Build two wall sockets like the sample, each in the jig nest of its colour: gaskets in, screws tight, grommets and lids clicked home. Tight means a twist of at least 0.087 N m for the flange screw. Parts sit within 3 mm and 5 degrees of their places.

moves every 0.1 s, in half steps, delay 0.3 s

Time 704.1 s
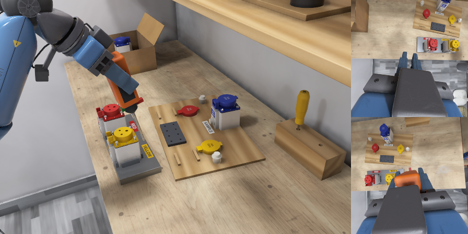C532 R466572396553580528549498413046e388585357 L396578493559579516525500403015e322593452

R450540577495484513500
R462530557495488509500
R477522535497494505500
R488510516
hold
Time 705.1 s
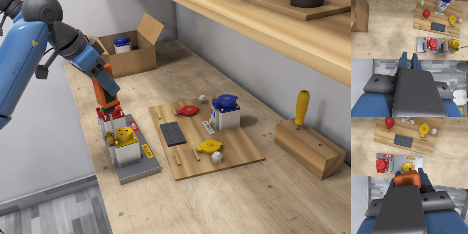C532 R450587423536589529563500422046e381585367 L396578494559579516525500403015e322593452

R498496499
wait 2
R498502499500498500500
R500506500501498498500
R501510498
R498512499
R498512499
R498516499
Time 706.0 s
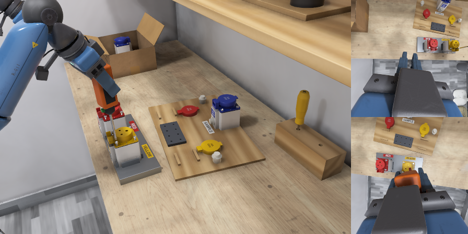C532 R450588423536589529563500423046e380586366 L396578494559579516525500403015e322593452

R500520500
R501526503
R502526504
R504528505
hold
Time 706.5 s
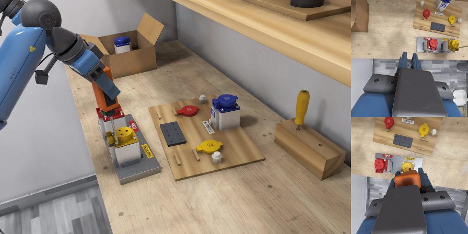C532 R450589422538588529563498423046e379586365 L395578493560579516525500403015e322593452

R506528501
R505530499
hold
R504530505
R507530504
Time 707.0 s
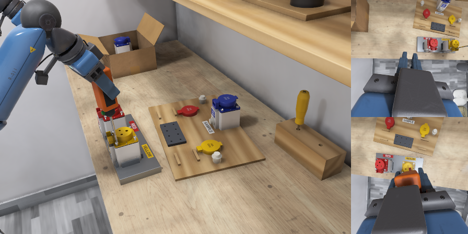C532 R450589423538588530563499423046e379586365 L395578493560579516525500403015e322593452

hold
R503530502
R505530503
R508530502
hold
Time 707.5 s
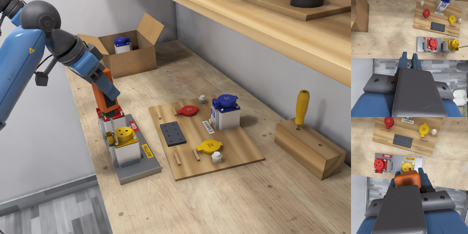C532 R449590422538588529563498423046e379587365 L395578493560579516525500403015e322593452

R502530501
hold
hold
hold
hold
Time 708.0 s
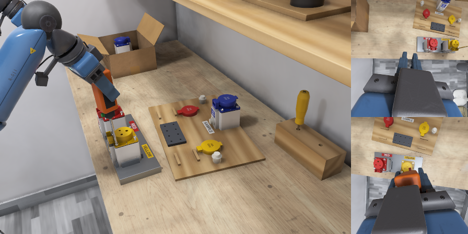C532 R449590422537589529563499423046e379586365 L395578493560579516525500403015e322593452

hold
hold
hold
hold
hold
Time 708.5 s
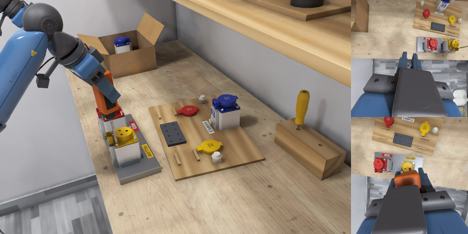C532 R449591422537588529564499423047e378587365 L396578493560579516525500403015e322593452

hold
hold
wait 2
R503514502502494501500
R503510502502484501500
R502504504502484501500
